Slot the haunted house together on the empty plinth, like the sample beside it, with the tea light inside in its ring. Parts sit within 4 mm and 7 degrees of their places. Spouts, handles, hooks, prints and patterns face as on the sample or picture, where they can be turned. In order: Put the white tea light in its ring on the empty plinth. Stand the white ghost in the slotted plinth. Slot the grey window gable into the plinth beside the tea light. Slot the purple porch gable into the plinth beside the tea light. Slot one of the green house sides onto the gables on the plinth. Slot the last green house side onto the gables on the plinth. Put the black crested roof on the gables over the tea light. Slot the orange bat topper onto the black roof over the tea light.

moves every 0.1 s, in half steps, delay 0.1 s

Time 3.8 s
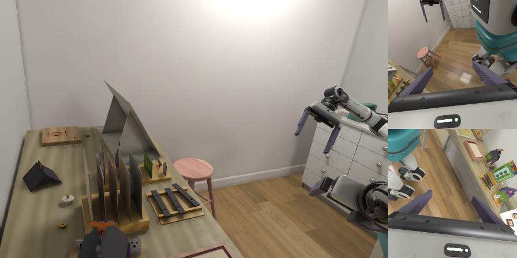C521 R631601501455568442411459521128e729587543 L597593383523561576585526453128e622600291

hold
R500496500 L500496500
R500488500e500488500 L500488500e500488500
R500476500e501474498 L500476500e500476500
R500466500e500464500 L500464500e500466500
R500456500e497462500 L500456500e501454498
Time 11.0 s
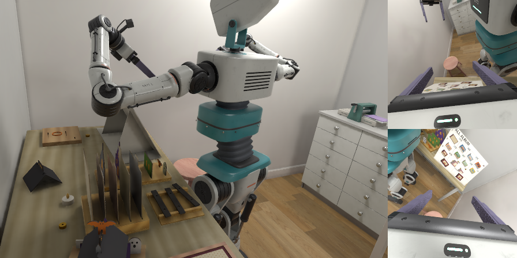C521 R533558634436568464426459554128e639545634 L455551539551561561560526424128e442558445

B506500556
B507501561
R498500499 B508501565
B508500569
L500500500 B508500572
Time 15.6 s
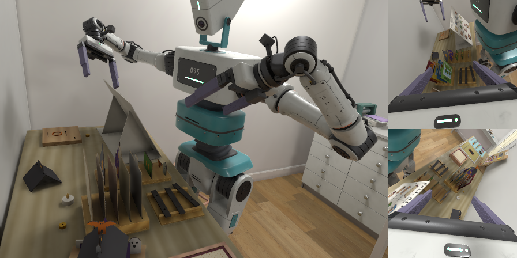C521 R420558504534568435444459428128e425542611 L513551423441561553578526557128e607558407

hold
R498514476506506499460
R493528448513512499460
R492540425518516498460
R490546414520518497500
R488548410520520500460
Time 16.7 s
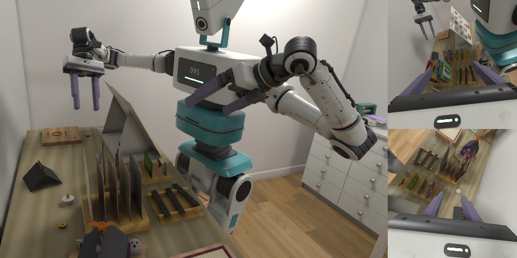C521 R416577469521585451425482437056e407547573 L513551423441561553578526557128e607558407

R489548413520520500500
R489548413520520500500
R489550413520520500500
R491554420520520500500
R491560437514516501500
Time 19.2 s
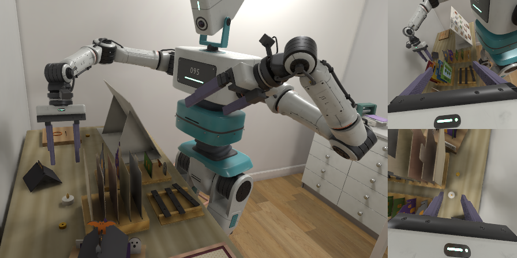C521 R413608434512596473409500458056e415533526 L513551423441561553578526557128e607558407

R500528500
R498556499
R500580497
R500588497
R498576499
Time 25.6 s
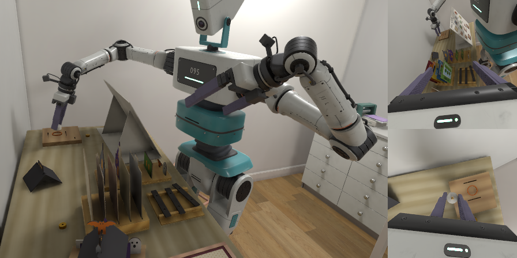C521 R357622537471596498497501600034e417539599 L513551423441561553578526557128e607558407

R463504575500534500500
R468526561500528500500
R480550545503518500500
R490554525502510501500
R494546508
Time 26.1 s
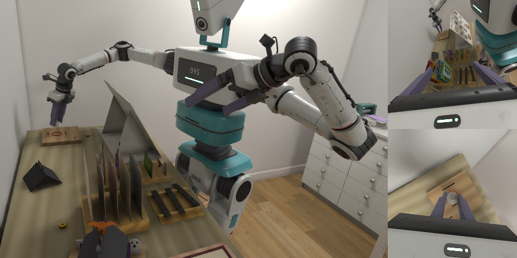C521 R348628555472596507524500597034e418540601 L513551423441561553578526557128e607558407

R499526502
R501508498
hold
hold
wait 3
R497506500
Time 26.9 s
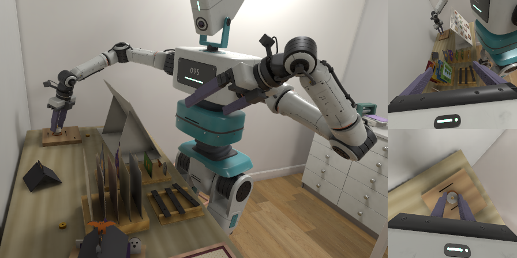C521 R348634556471595508526500597034e417541600 L513551423441561553578526557128e607558407

R496512499
R497514500
R500512500498500499500
R500510500
R500508500
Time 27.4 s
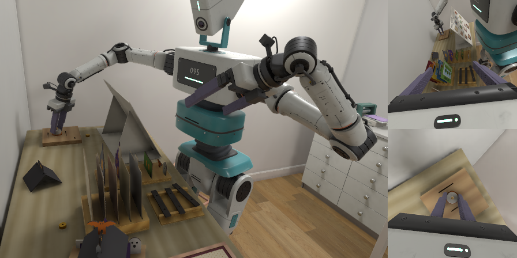C521 R347637556472596507526500597034e416542599 L513551423441561553578526557128e607558407

hold
hold
R500500500500500500496
R500500500500500500509
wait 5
R500500500500500500516
R500498500
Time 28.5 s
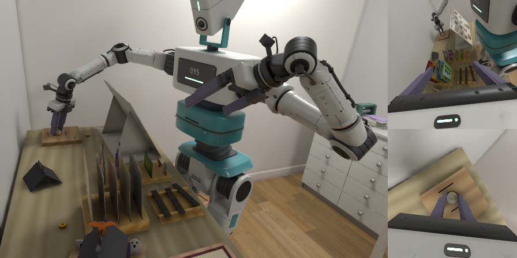C521 R347638556472596507526500597045e416542598 L513551423441561553578526557128e607558407

hold
hold
hold
R500470500
R504440495501498498500
R520426480503490500500
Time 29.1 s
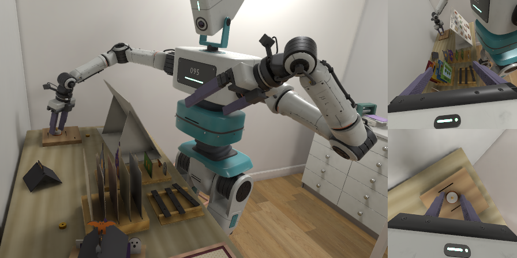C521 R347635556472596507526500597051e417542599 L513551423441561553578526557128e607558407

R539426464504480498471
R553444450505472496500
R562468441506466495500
R566478439506464495500
R566480439505464494500
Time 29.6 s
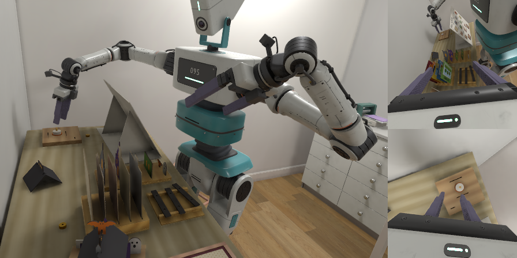C521 R359619545472596505505496600047e419539603 L513551423441561553578526557128e607558407

R566480439505464494500
R567480442505466494500e490482480
R569480446505466494500
R570482447505464494500
R571482450506464495500
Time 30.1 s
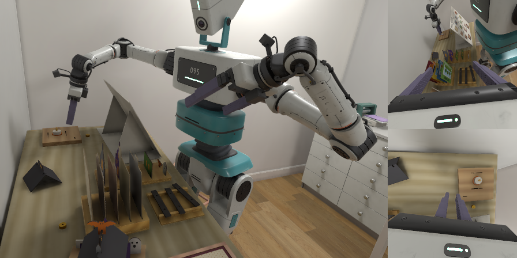C521 R377613529476597501471492595022e417536599 L513551423441561553578526557128e607558407

R570482452506466495500
R568480453505466494500
R570482454505464494500e488480469
R572480455505464494500e488474462
R572480458505466494500
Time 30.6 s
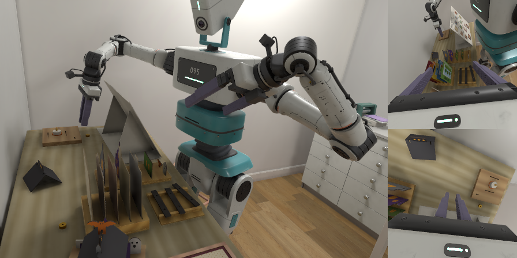C521 R399607515481598499437488577022e412530588 L513551423441561553578526557128e607558407

R572482458506466495500
R572482458506464495500
R574482462505464494500
R575484465505466494500e495476449
R578488467505466494500e496474448
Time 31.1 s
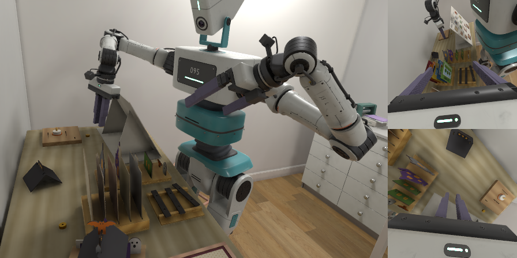C521 R417602504485599499417488554022e410526578 L513551423441561553578526557128e607558407

R578492467505464494500
R578498470505464494500
R579502473506466495500
R582508475506466495500
R584514476505464494500
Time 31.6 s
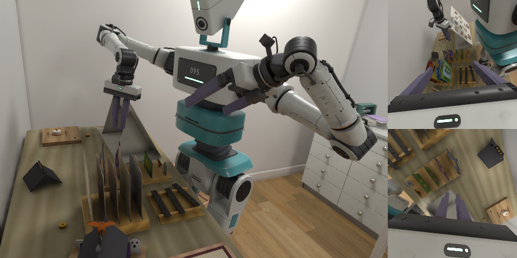C521 R441601495490600501402490519022e410520556 L513551423441561553578526557128e607558407

R585518478505464494500e511496424
R585522478505466494500e515500417
R586524480504466495500e521504416
R587526482504464495500
R586528483505464494500
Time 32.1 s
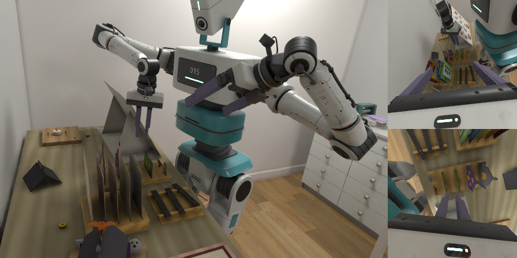C521 R463606490494600503401494488022e413520537 L513551423441561553578526557128e607558407

R583532484505466494500
R571548487504472495500
R551560490502480497500
R529560494502488497500
R511550498
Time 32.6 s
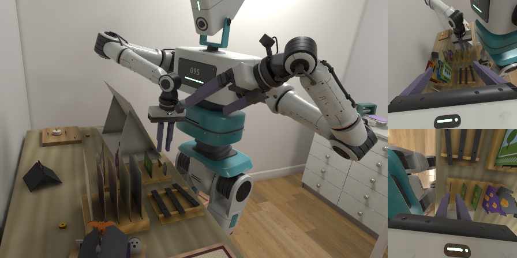C521 R483617486496600506408499460022e422528515 L513551423441561553578526557128e607558407

R503528500
hold
R500500500
hold
hold
R500528500
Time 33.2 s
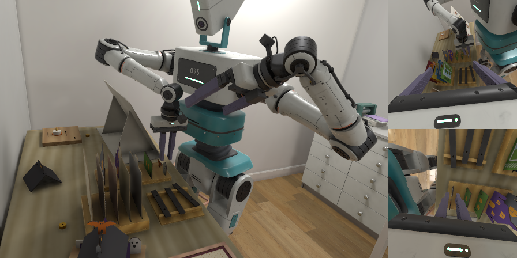C521 R485624486497600507409500458022e423532513 L513551423441561553578526557128e607558407

R501554498
R501556498
R500544500e503520492
R502524501
hold
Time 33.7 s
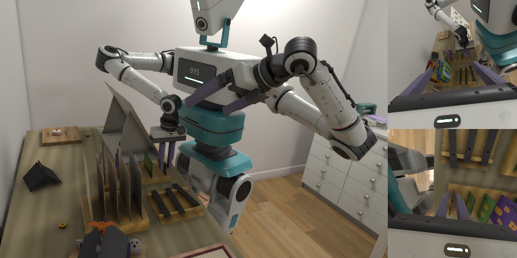C521 R485636486497600507409500458022e424539510 L513551423441561553578526557128e607558407

R500500500
R498500499497500500478
hold
R500500500500500500500
hold
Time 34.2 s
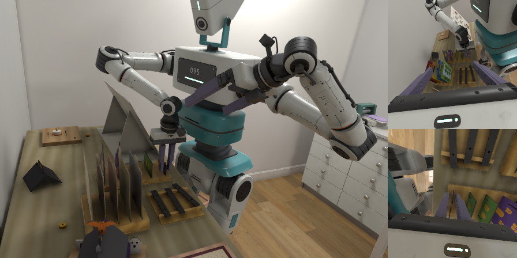C521 R485636486497600506409500458016e425539510 L513551423441561553578526557128e607558407

hold
hold
R500470500
R496438502
R481420506
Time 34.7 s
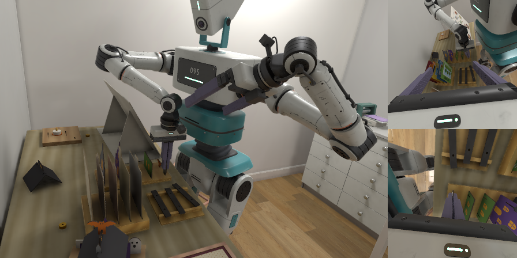C521 R485632486497600506409500458002e424537511 L513551423441561553578526557128e607558407

R463412507
R443418511
R427430516
R418438517
R417440519502498501500
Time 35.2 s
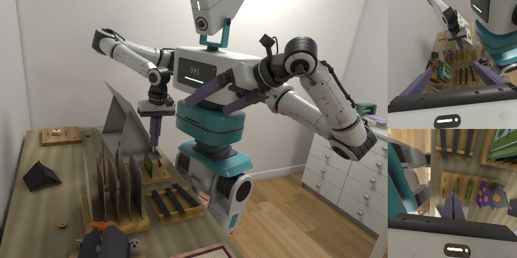C521 R468608489498600505409500458002e414523532 L513551423441561553578526557128e607558407

R417440519
R417440519e485480585
R416440521e491480585
R415446525
R412468533
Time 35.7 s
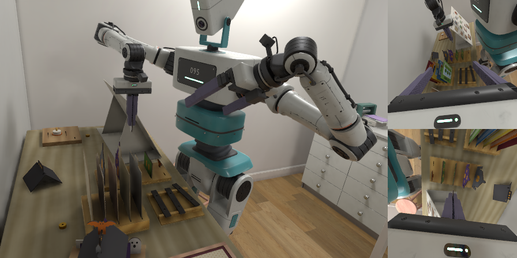C521 R447593494497600505410500457002e410519552 L513551423441561553578526557128e607558407

R408492539502498501500
R407514544
R410530546
R413534548e505528568
R417534551e509526566
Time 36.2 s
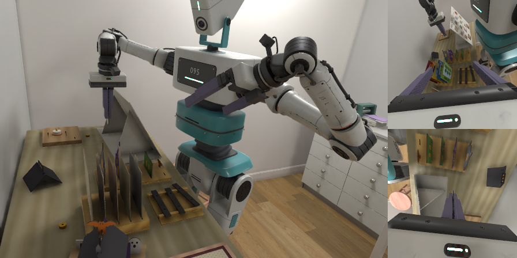C521 R422595506498600506410501457002e409525574 L513551423441561553578526557128e607558407

R419534555e513526561
R419536557
R421534559500498500500
R424534561
R426534565
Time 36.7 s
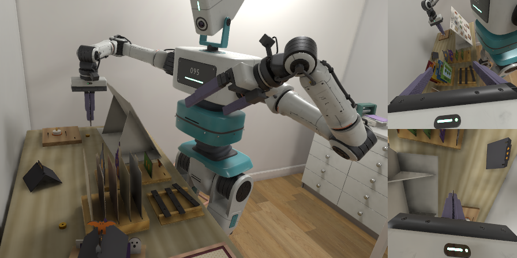C521 R400604522498600506410501456002e413533591 L513551423441561553578526557128e607558407

R426534568
R430536570
R432536570
R436538568500498503500
R444544561
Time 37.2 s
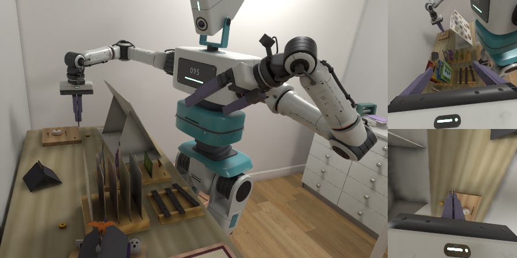C521 R380614541498600506410501456002e418539601 L513551423441561553578526557128e607558407

R457554546
R473560527e500506497
R488556513e496502492
R495546504
R500526500
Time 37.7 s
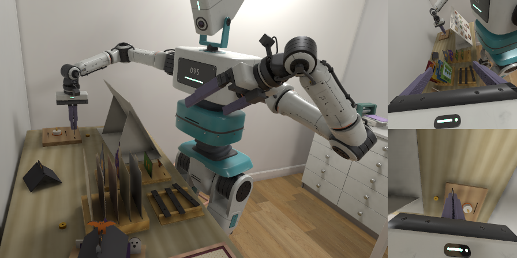C521 R371630550497600506411500455002e418542602 L513551423441561553578526557128e607558407

hold
R500500500
hold
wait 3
R502502497
R505504496
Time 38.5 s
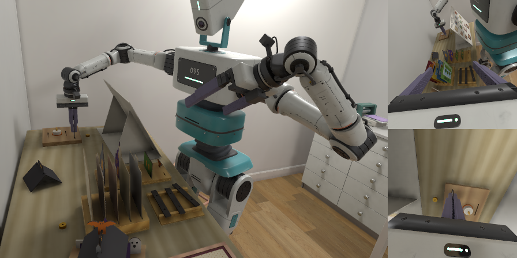C521 R371632550497600506411500455002e418542602 L513551423441561553578526557128e607558407

R504506498
R500508500
R500510500
R500512500
R500510500
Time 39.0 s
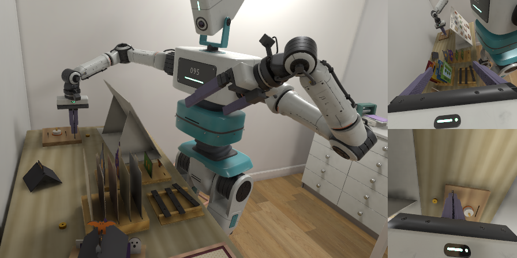C521 R372633549497600506411500455002e418542602 L513551423441561553578526557128e607558407

R499508502
hold
hold
R500506500
R500510500
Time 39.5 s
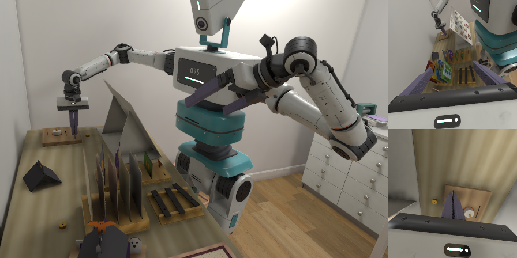C521 R372635550497600506411500455002e418543601 L513551423441561553578526557128e607558407

R498512499
R498512499
R500510500
hold
hold
R500506500
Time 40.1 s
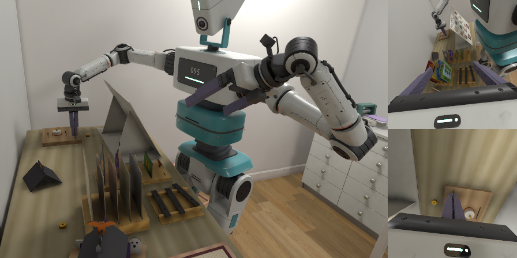C521 R372636550497600506411500455002e418543601 L514551423441561553578526557128e607558407

R500502500500502500512
hold
hold
hold
R500500500
hold
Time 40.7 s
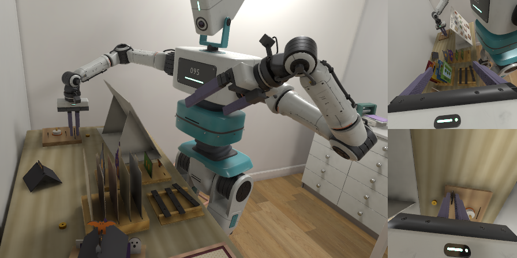C521 R372636549497600506410500456014e418543601 L513551423441561553578526557128e607558407

hold
hold
R500472500
R501442498
R509422487
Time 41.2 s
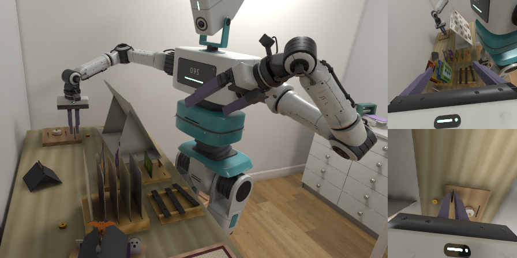C521 R372632550497600506410500456014e418543602 L513551423441561553578526557128e607558407

R519416474500500500512
R532430452
R548450434503500500500e484476471
R555464424e476478458
R555470421504500501500e475480452
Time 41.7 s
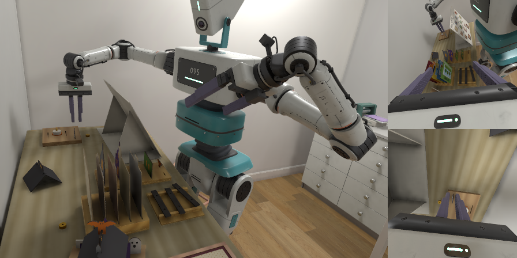C521 R381613537496600507410499456026e418538601 L513551423441561553578526557128e607558407

R556474422
R556472422502502501500
R557472421
R557474421503500500500
R556474422503500500500e483470424
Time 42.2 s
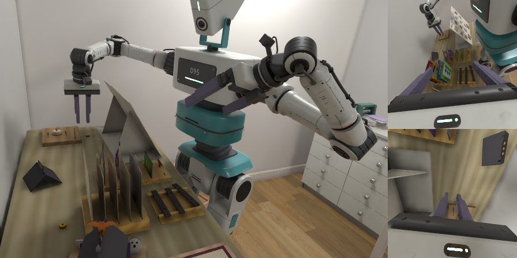C521 R398605513495599510410500456026e410532581 L513551423441561553578526557128e607558407

R556472419
R557470421500502500500
R556472422502502501500
R556474422
R556474419503500500500
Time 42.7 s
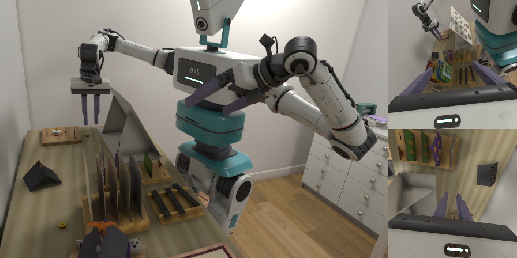C521 R412598493494599512410500457026e408526563 L513551423441561553578526557128e607558407

R556474422
R555478424502500501500e522476415
R549500432
R540526445500502500500
R521542468
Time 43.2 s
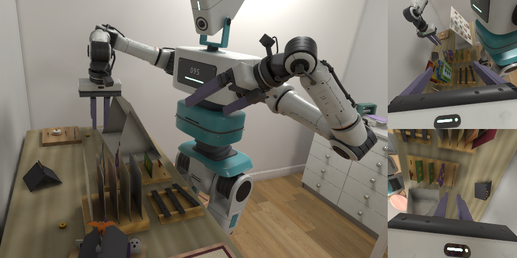C521 R427594473494599514409500458026e413521538 L513551423441561553578526557128e607558407

R507544487
R502528497
hold
hold
hold
hold
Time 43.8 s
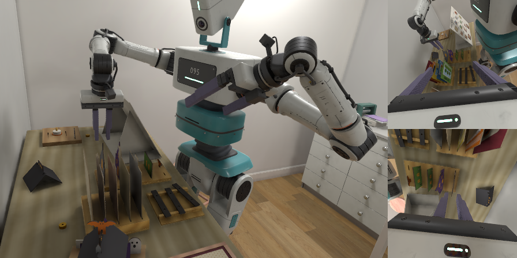C521 R429601470494599514409500458026e414525533 L513551423441561553578526557128e607558407

R500526500
R500554500
R499570502
R497576500
R500578500
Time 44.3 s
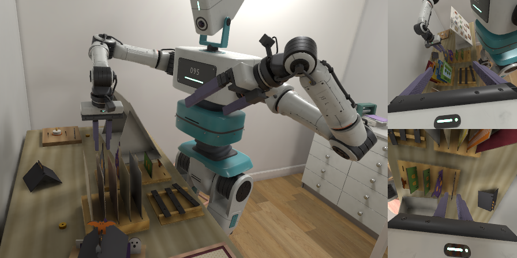C521 R429613470494599514409500458026e413530532 L513551423441561553578526557128e607558407

R500574500500500503500
R498558499
R500540500
R500520500
R500506500
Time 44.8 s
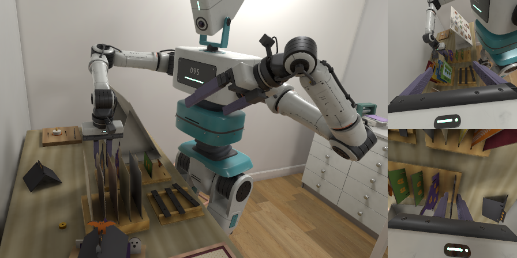C521 R429629470493599515409500458026e413539529 L513551423441561553578526557128e607558407

hold
R500500500500500500474
hold
hold
hold
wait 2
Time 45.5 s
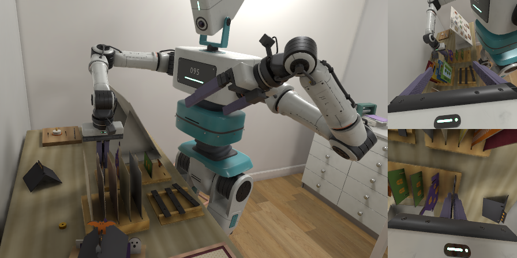C521 R429630470493599514409499458003e413539529 L513551423441561553578526557128e607558407

hold
hold
R502470504
R497440508e497464515
R477428525e490454537
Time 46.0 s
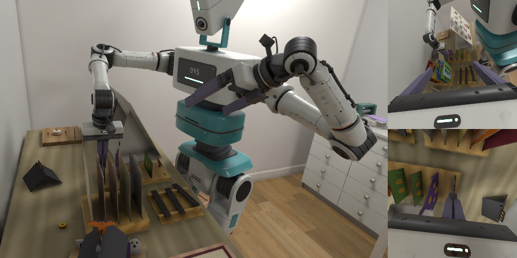C521 R429627470492599514409499458003e413538529 L513551423441561553578526557128e607558407

R451436544
R434462561501498498500
R425486569
R421496571
R421498571
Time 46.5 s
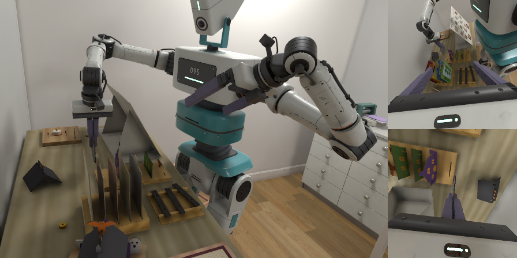C521 R415614483494599514409500457003e408531546 L513551423441561553578526557128e607558407

R421498571
R421498571
R420496573
R420496573500498500500e506500561
R421498571e507500555
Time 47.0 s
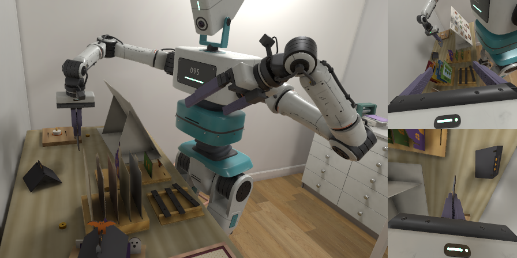C521 R393613503494599514410500457003e407533567 L513551423441561553578526557128e607558407

R422498570e508504547
R421498571
R421496571
R421496571
R421496571502498501500
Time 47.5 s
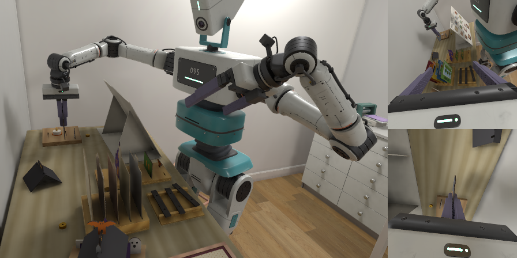C521 R371613523494599514410500457003e409534580 L513551423441561553578526557128e607558407

R421498571
R421498571
R422500570
R426506568e497502488
R440526553500498503500
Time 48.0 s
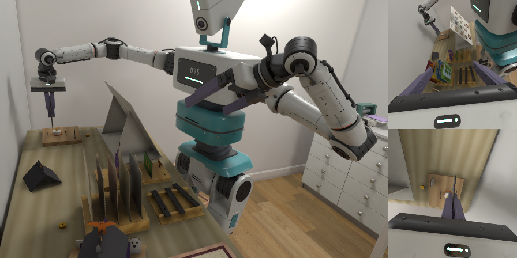C521 R349612543494599514410501456003e410536582 L513551423441561553578526557128e607558407

R457544536
R478554521
R491548506
R497528500
hold
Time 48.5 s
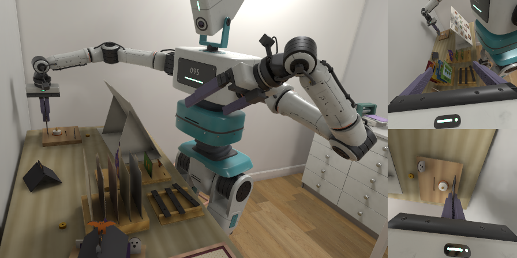C521 R339624552493599514411500455003e408541578 L513551423441561553578526557128e607558407

R501500498
hold
hold
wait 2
R502502501
R502504501
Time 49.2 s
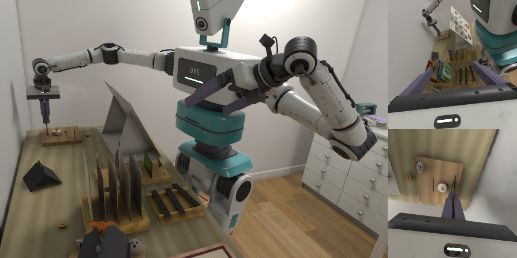C521 R339624552493599514411500455003e408541578 L513551423441561553578526557128e607558407

R502508501
R502508501
R501512498
R500514500
R500510500
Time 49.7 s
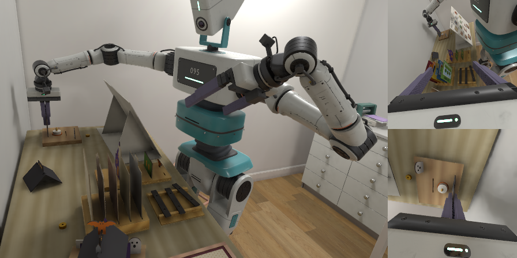C521 R339627552493599514411500455003e408542578 L513551423441561553578526557128e607558407

hold
hold
R500508500
R500512500
R500516500
